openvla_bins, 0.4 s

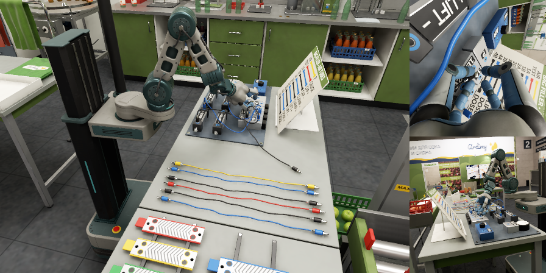R 215 -177 1365, 64 16 76, 76 -30 -58, 27, tips 0 -23 158, 24 0 157, 0 24 157, -23 0 157. Base. Camera 1584, -1 -81 -59

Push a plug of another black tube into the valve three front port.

128 132 131 128 128 128 26 128 132 128 124 128 128 128 124 128 127 128 128 128 128 128
